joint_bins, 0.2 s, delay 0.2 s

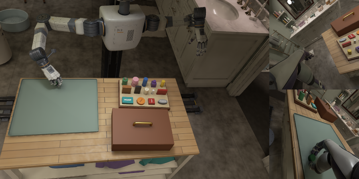R joints 107 128 -108 117 106 -66 -50, 273 -503 24, -1 0 -100, 82 57 -1, 28, tips 15 24 124, 24 68 125, 6 68 125, -10 40 66, -22 39 60. L joints 95 88 -51 121 93 -97 33, 400 391 299, 0 0 -100, -100 0 0, 96, tips 15 12 123, 21 -106 124, 4 -106 125, -13 -107 122, -28 -104 102. Torso joints 621. Base. Camera 1244 -475 1153, -55 32 -77, 33 93 15

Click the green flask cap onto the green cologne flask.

128 128 128 128 128 128 128 17 129 129 125 127 125 127 128 125 126 128 128 126 129 128 126 128 128 128 128 128 128 128 255 128 128 128 128 128 128 128 128 128 128 128 128 128 128 128 128 128 128 128
